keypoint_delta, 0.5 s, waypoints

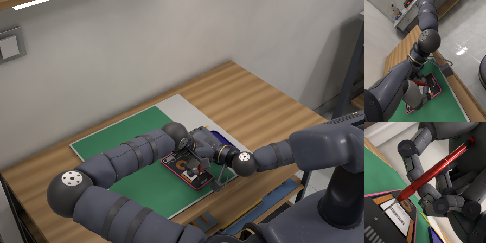R 26 960 977, -51 64 58, -65 -73 23, 0, tips 35 65 102, 20 42 63, 5 40 64, -10 38 59, -22 37 55. L 69 944 850, -7 100 1, -74 -5 -67, 0, tips 17 -34 106, 19 -54 108, 6 -45 63, -10 -43 56, -22 -42 51. Base. Camera 1796, 2 66 75, 100 -2 0

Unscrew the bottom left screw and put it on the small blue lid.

R500500500t500500500i500500501m500500500r500500500l500500500 L501497499503501509501500497t500497498i501505497m500500500r500500500l500500501
